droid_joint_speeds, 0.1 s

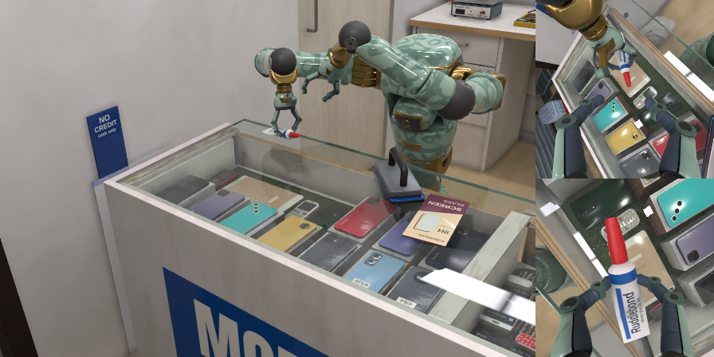R joints 105 57 -77 108 97 -90 80, 430 -172 72, 22 20 -95, 88 -47 10, 21, tips 0 -16 95, 0 15 96. L joints 109 12 -62 76 -75 89 -159, 430 -84 189, 3 -56 -83, -64 63 -44, 40, tips 0 25 96, 0 -25 97. Torso joints 270. Camera 1450 636 652, -67 -57 -48, -63 77 -4

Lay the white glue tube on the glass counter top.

[-0.15, -0.16, -0.29, -0.15, -0.06, -0.17, -0.05, 0.93, 0.000, 0.000, 0.000, 0.000, 0.000, 0.000, -0.05, 0.29, 0.08, 0.33, 0.09, 0.07, 0.07, 0.51, 0.000, 0.000, 0.000, 0.000, 0.000, 0.000, -0.001]
